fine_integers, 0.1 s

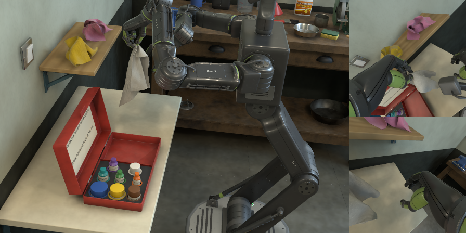R 463 -89 1046, 29 21 -93, 63 -77 2, 42, tips 15 18 124, 24 75 126, 6 75 125, -10 40 66, -21 39 59. L 504 56 1204, 1 0 -100, -97 24 -1, 0, tips 19 -45 122, 25 -58 125, 5 -52 122, -10 -43 56, -22 -42 51. Base. Camera 212 1746 1965, 6 -84 -53, -99 -10 5
46297,-8853,104633,-28141,-10107,-5408,4151,1492,1845,12420,2372,7471,12562,621,7521,12519,-993,4022,6644,-2088,3913,5939,50439,5583,120393,-19408,24682,-96,0,1920,-4497,12152,2547,-5836,12488,486,-5156,12194,-1008,-4311,5596,-2176,-4163,5130,0,0,0

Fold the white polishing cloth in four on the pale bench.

45139,-7022,104996,-28261,-8491,-6872,4146,1519,1910,12420,2375,7498,12560,618,7527,12515,-1001,4029,6663,-2064,3915,6000,50447,5580,120407,-19405,24682,-93,0,1942,-6959,10820,2097,-4164,11778,496,-4381,11774,-1001,-4274,5589,-2113,-4083,5193,9,24,0
